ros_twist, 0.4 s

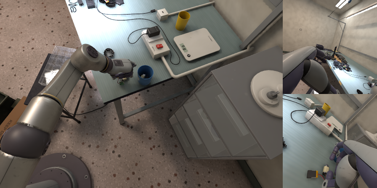R 773 -172 780, 0 -7 -100, 78 -63 5, 11, tips 17 28 113, 25 75 115, 5 36 98, -11 30 88. L 427 120 1053, 80 -32 -52, -52 -79 -33, 106, tips 17 12 136, 28 -115 137, 6 -116 138, -18 -116 134. Camera 470 -388 1456, 36 13 -92, 48 -87 6

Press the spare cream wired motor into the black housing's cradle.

right_twist: {linear: {x: -0.002, y: -0.004, z: -0.032}, angular: {x: 0.00, y: 0.00, z: -0.05}}
right_gripper: {position: 0.011}
right_thumb: {thumb_x: 0.000, thumb_y: 0.000, thumb_z: 0.000}
right_index: {index_x: 0.000, index_y: 0.000, index_z: 0.000}
right_middle: {middle_x: 0.000, middle_y: 0.000, middle_z: 0.000}
right_ring: {ring_x: 0.000, ring_y: 0.000, ring_z: 0.000}
left_twist: {linear: {x: 0.000, y: 0.000, z: 0.000}, angular: {x: 0.00, y: 0.00, z: 0.00}}
left_gripper: {position: 0.106}
left_thumb: {thumb_x: 0.000, thumb_y: 0.000, thumb_z: 0.000}
left_index: {index_x: 0.000, index_y: 0.000, index_z: 0.000}
left_middle: {middle_x: 0.000, middle_y: 0.000, middle_z: 0.000}
left_ring: {ring_x: 0.000, ring_y: 0.000, ring_z: 0.000}
